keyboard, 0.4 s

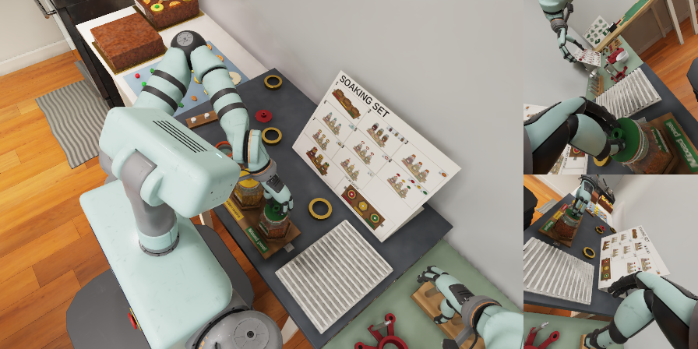R 361 692 146, 0 100 0, -9 0 100, 67, tips 13 0 104, 20 79 106, 6 79 106. L 56 764 386, 0 100 0, -84 0 54, 13, tips 13 -26 105, 21 -52 105, 5 -50 106. Base. Camera 1745, 2 84 54, 100 -2 0

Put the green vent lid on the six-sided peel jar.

L> z11 thumb 0 6 0 index 0 -7 0 middle 0 -8 0
